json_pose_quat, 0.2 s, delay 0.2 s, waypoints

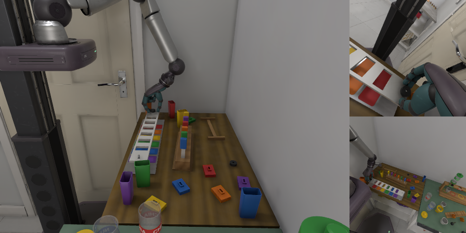R 379 155 70, 0 0 -100, -100 6 0, 30, tips 15 24 124, 23 69 126, 7 69 125, -10 40 66, -22 39 59. Camera 438 -843 493, 4 91 -42, 100 -4 1
{"arm": {"position": [0.379, 0.155, 0.070], "rotation": [0.003, -0.687, 0.726, 0.000], "gripper": 0.030, "thumb": [0.015, 0.024, 0.124], "index": [0.023, 0.069, 0.126], "middle": [0.007, 0.069, 0.125], "ring": [-0.010, 0.040, 0.066], "little": [-0.022, 0.039, 0.059]}}

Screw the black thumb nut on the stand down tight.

{"arm": {"position": [0.379, 0.156, 0.069], "rotation": [0.003, -0.701, 0.713, 0.000], "gripper": 0.005, "thumb": [0.015, 0.032, 0.124], "index": [0.024, 0.061, 0.126], "middle": [0.007, 0.065, 0.125], "little": [-0.021, 0.039, 0.059]}}
